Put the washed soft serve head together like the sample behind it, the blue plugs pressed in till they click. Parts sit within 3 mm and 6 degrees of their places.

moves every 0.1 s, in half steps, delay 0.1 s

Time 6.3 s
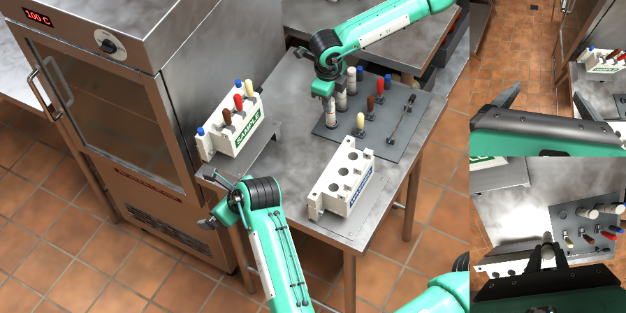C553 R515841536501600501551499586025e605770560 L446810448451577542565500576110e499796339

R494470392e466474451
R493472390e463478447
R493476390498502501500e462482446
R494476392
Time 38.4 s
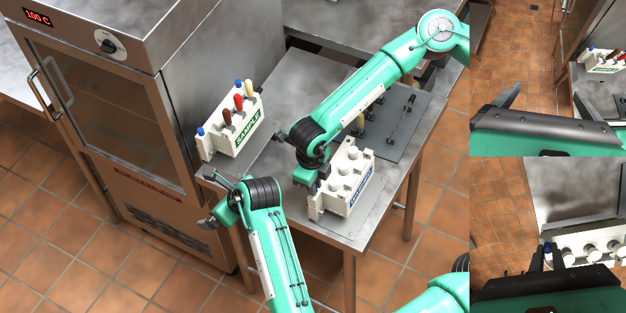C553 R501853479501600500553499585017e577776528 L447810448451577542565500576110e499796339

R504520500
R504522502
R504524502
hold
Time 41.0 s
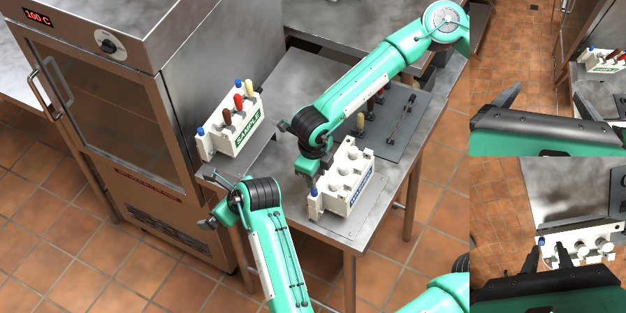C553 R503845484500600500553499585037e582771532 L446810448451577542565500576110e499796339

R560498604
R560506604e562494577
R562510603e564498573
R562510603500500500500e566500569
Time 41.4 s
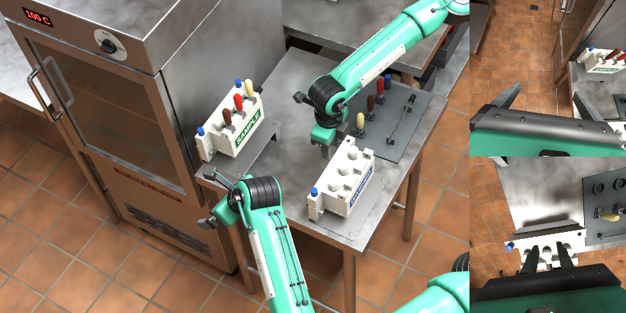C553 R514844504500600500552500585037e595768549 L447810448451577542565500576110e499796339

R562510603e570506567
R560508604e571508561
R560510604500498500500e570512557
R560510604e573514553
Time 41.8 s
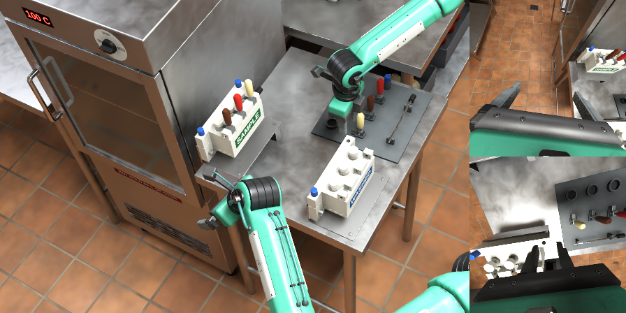C553 R527846526500600500552500585037e610768563 L447810448451577542565500576110e499796339

R562508603e572516549
R562508603e570516542
R560508604e571518540
R560510604e571520535
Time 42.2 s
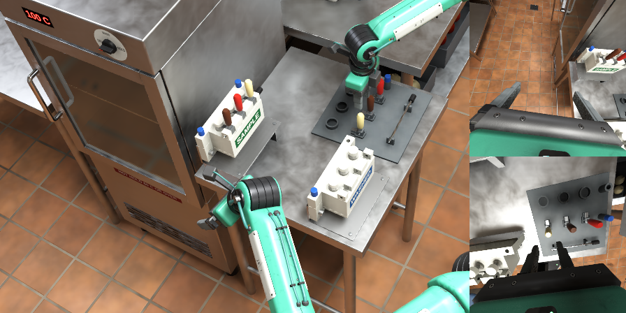C553 R539849547500600500552500586037e626771574 L447810448451577542565500576110e499796339

R560510604500498500500e567520530
R560510604e565522527
R560510604e563522524
R560514600e556526521
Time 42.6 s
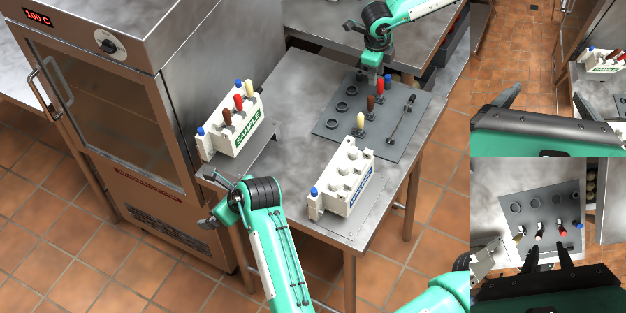C553 R551851569499600499551501586037e642775580 L447810448451577542565500576110e499796339

R552524583e544528517
R540534565e526524511
R521534536
R508526512
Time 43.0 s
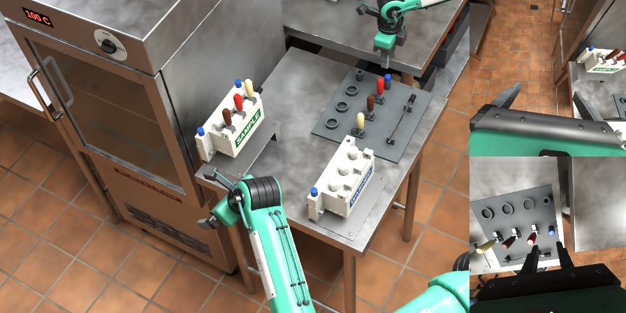C553 R561856587499600499551501586037e653780584 L447809448451577542565500576110e499796339

R502514499
hold
hold
R503500501
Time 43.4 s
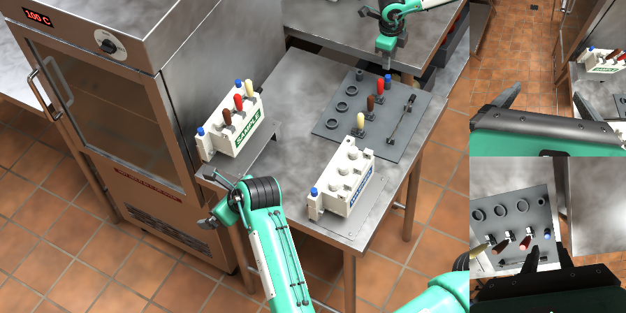C553 R562860589499600500551501586037e653781584 L447810448451577542565500576110e499796339

hold
hold
hold
R502520499500498500500
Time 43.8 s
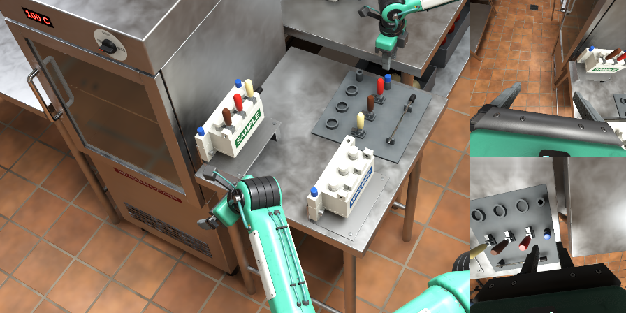C553 R562860589500600500551500586037e653781584 L447810448451577542565500576110e499796339

R502546499
R502568499501498502500
R502570499
R502556499
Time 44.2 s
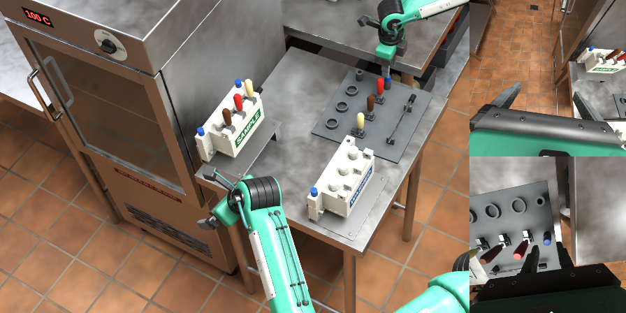C553 R561870589499600500550500587037e651785585 L447810448451577542565500576110e499796339

R502536499
R502516499
Re489496498
hold
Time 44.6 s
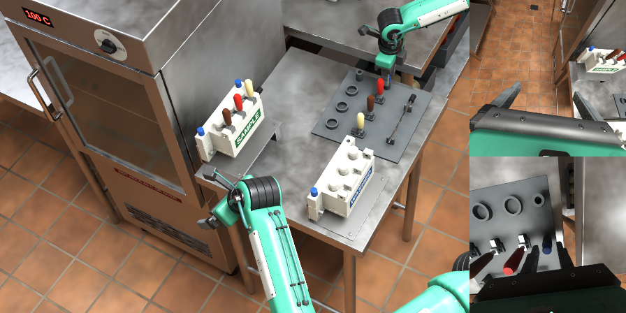C553 R561877589499600500550500587037e650790586 L447810448451577542565500576110e499796339

R502498499502500499464
hold
hold
hold
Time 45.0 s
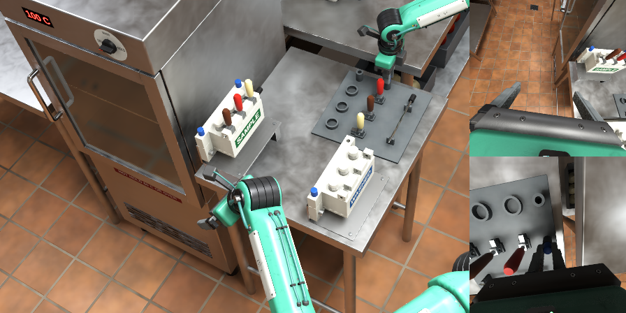C553 R561877589500600501550500587017e649788586 L447810448451577542565500576110e499796339

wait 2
R503478501
R500454500
R501430497
R498420489
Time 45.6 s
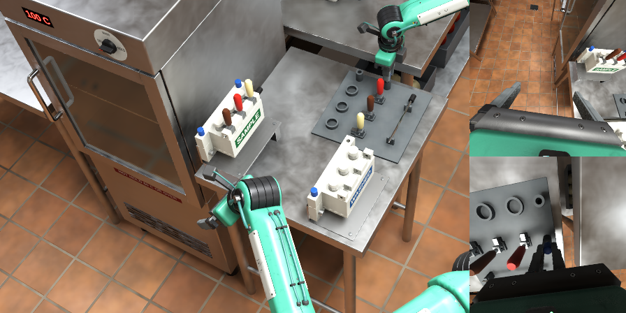C553 R561873589499600501550500587017e650787585 L447810448451577542565500576110e499796339

R489412472
R476414451e480458484
R465426432500502500500e466458481
R459440419e454464480
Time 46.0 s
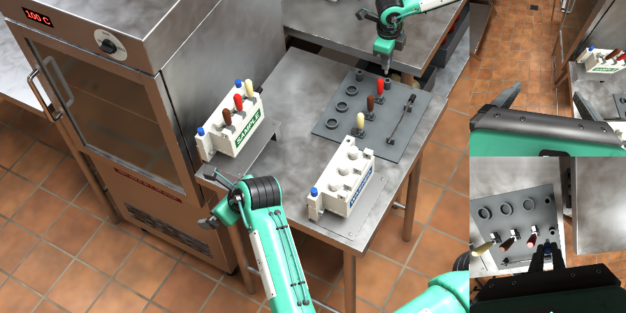C553 R559856583499600501550500587017e650779583 L447809448451577542565500576110e499797339

R458456410e448470479
R456466407e442474476
R455474405498502501500e435478473
R452480405e433480470
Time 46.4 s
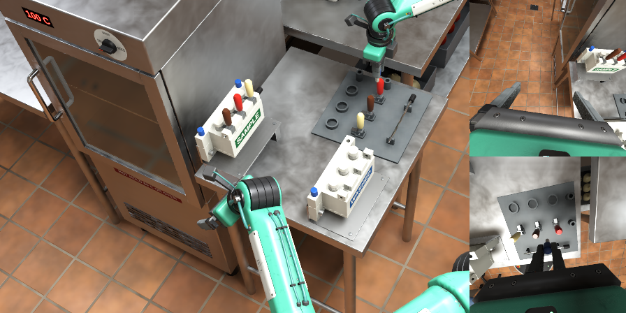C553 R550846566500600501551499586017e641772579 L447810448451577542565500576110e499796339

R453484402e429484467
R453484402500500500500e429486465
R454484403e426486460
R455486405498502501500e428486456
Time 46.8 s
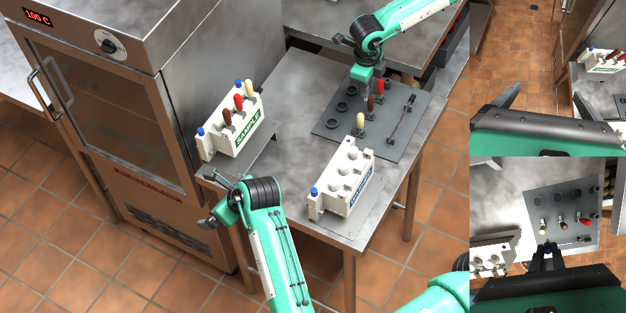C553 R539843545500600501551499586017e627767572 L446810448451577542565500576110e499796339

R455488408498502501500
R458494413
R468506428
R478520448500502500500
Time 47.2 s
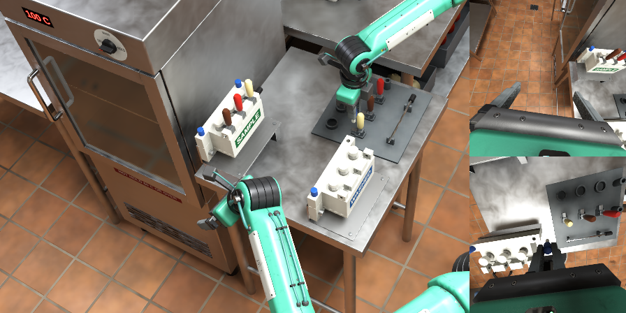C553 R529841526500600501552499585017e613765563 L446810448451577542565500576110e499796339

R489524472
R499524491
R503514501
hold
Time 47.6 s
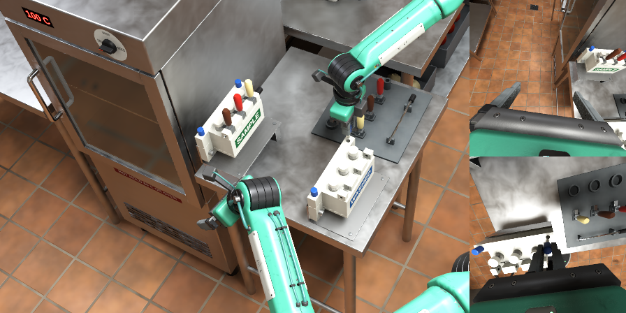C553 R526846519500600501553499585017e607767560 L446810448451577542565500576110e499796339

hold
hold
hold
hold
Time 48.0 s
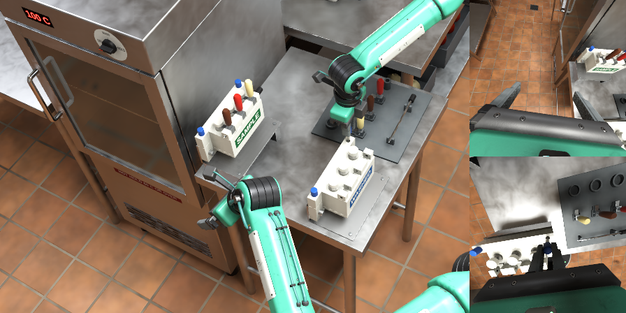C553 R526846519500600501553499585017e607767560 L447810448451577542565500576110e499796339

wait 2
R503504501
R502512503498500501500
R502520503e493508500
R503522501
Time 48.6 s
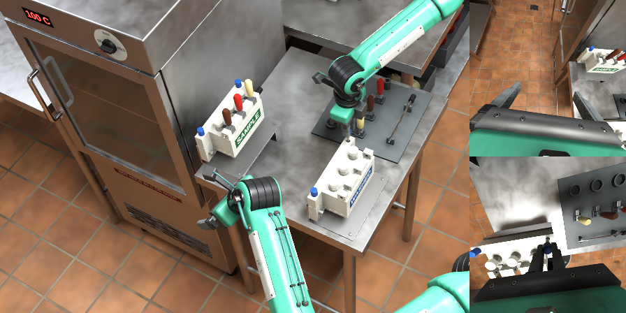C553 R526848519500600500553500585017e607768560 L446810448451577542565500576110e499796339

R503530498
R504538500
R503534501
R503526501
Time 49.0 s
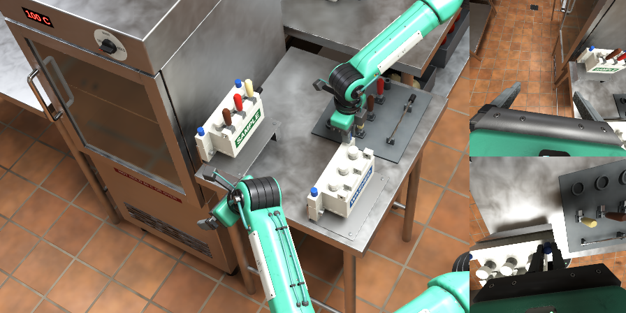C553 R526855519500600500553500585017e605771561 L446810448451577542565500576110e499796339

R503520501
R503526501
hold
R504526502
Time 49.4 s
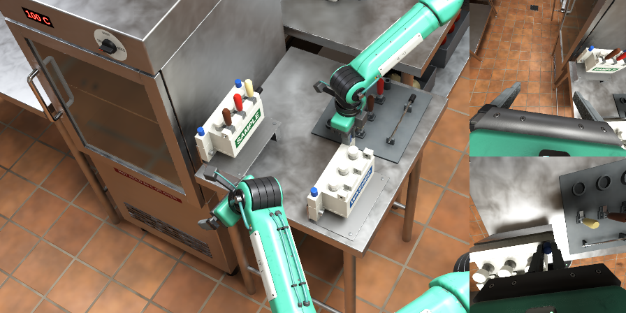C553 R526856519499600500553500585017e604772561 L447809448451577542565500576110e499796339

hold
hold
R503516501
R503506501
R503500501
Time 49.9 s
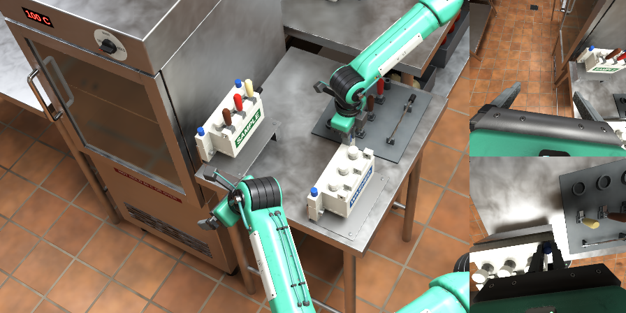C553 R526856519499600500553500585017e604772561 L447810448451577542565500576110e499796339

R503494501
hold
hold
R503494501500500500520
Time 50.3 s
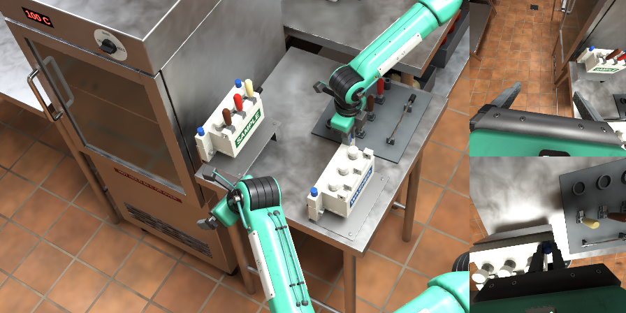C553 R526856519500600500553500585017e605772561 L446810448451577542565500576110e499796339

hold
hold
R503498501
hold
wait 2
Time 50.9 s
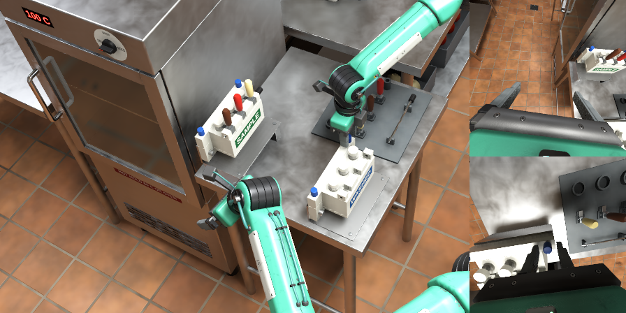C553 R526856519500600500553500585037e605772561 L446810448451577542565500576110e499796339

R504480500
R505460504
R510456520e519480504
R522466541e531486515
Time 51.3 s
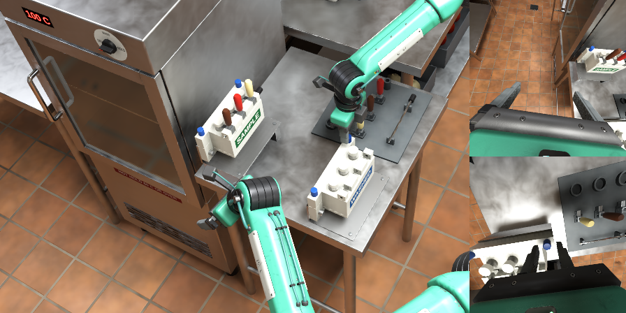C553 R526851520500600500553500585037e606770561 L446810448451577542565500576110e499796339

R536484570500498500500e548498533
R546500589e560510545
R551512600500498500500e564516547
R552516602501498502500e564520544
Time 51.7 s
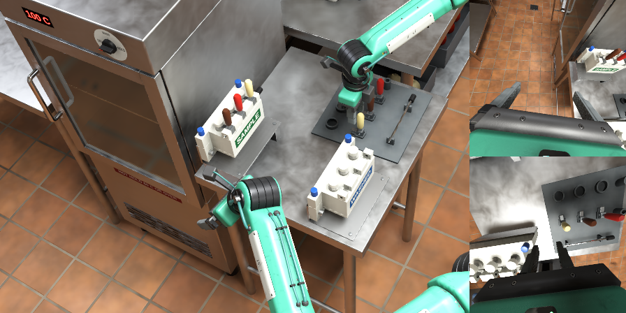C553 R533848535500600500552500585037e616769567 L447810448451577542565500576110e499796339

R551518600501498502500e562522541
R549524594e557526537
R539532579500498500500e542526528
R531538559
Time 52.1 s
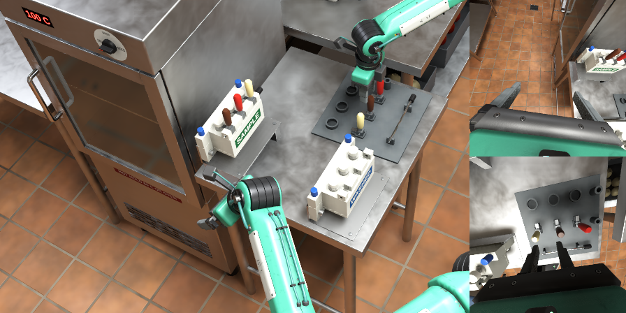C553 R543853555499600500551501586037e630773576 L447809448451577542565500576110e499796339

R519536533
R508526512
R503514501
hold
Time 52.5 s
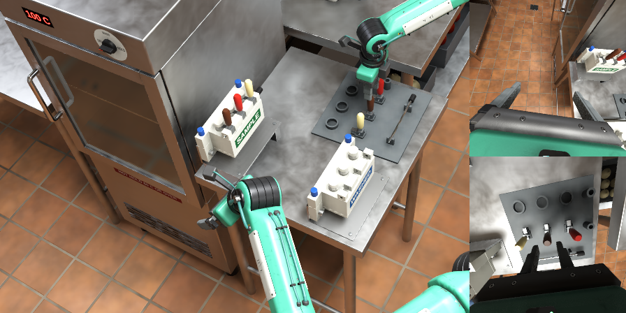C553 R545860561499600500550501586037e634777579 L447810448451577542565500576110e499797339

hold
hold
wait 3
R503516501500498500500
R503534501502498499500
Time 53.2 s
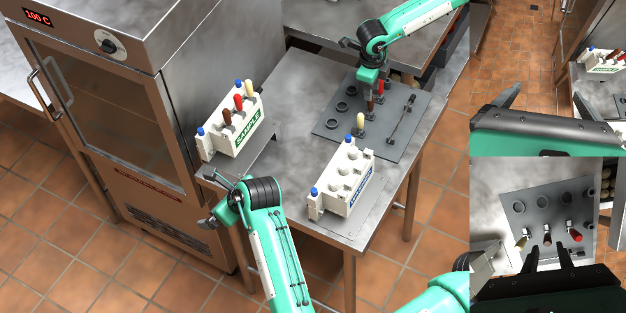C553 R545860561499600500550500586037e634777579 L447810448451577542565500576110e499796339

R503548501
R503550501
R503540501
R503526501
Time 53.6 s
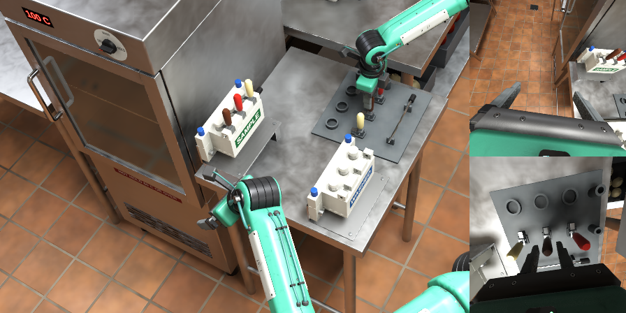C553 R545870561500600501550499587037e632781580 L446810448451577542565500576110e499796339

R503512501
hold
hold
R502498499500500500464
Re493498497
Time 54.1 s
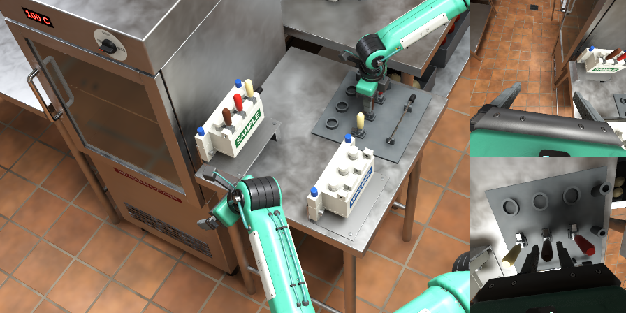C553 R545873561500600501550499587037e631784580 L447810448451577542565500576110e499796339

hold
R503498501
hold
hold
R503476501
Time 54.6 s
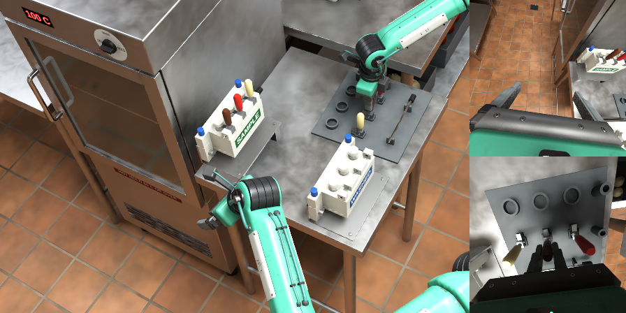C553 R545873561500600501550499587020e631783580 L446810448451577542565500576110e499796339

R502450496499500503500
R499420487496500505500e513466494
R496404472493500504500
R491400453492502503500
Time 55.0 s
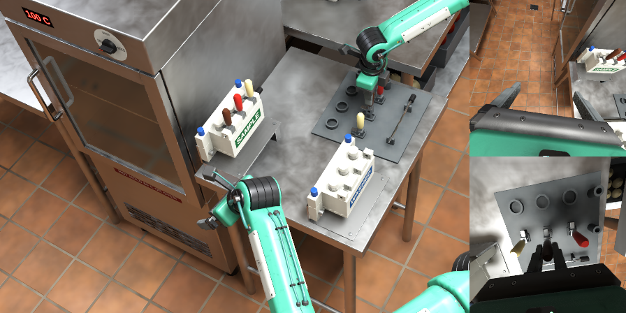C553 R545864560498600500550501587020e633779579 L446810448451577542565500576110e499796339

R486408435492502503500
R483422418493500504500e480464477
R481434408492500505500e474466474
R480446399492502505500e466472474
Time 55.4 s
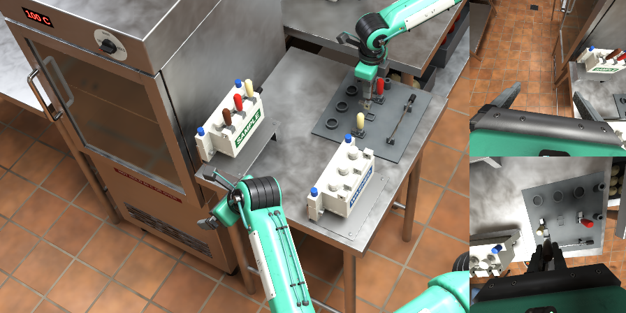C553 R542845548496600495550507586020e633771576 L447810448451577542565500576110e499796339

R477454395491502504500e460476471
R478464393492500503500
R477470391493500504500
R477474391493502504500
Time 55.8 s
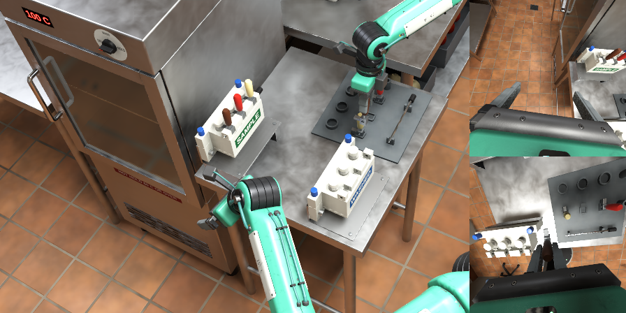C553 R537836526493599489551513585020e625765570 L447810448451577542565500576110e499797339

R477474391493502504500e448482460
R476476389493500504500e446478454
R476476389493500504500e447482451
R477484391492502505500e448490453
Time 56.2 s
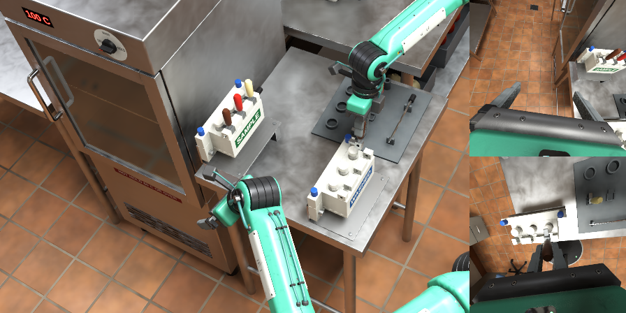C553 R532831503490598485551517584020e615760561 L447809448451577542565500576110e499796339

R479496397492502505500e449496454
R484514417492500505500e454508466
R491532442493500504500e463516476
R496536472
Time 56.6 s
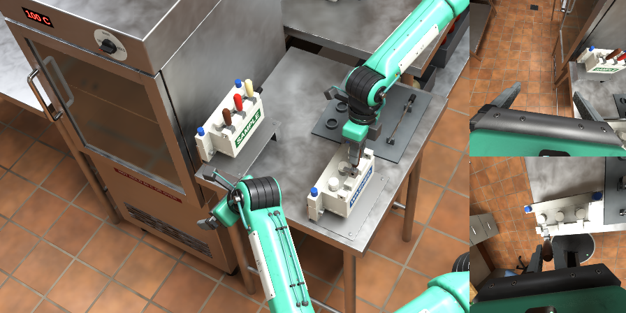C553 R527831482487597480551523583020e604759552 L446810448451577542565500576110e499796339

R501528490
R504514500
hold
hold
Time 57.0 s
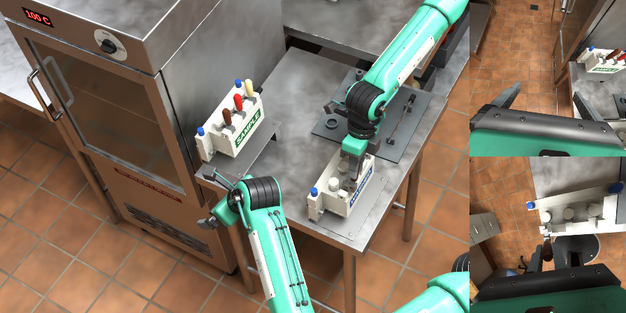C553 R526837478486597479551525582020e601761551 L446810448451577542565500576110e499796339

hold
hold
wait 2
R500502504
R500506507
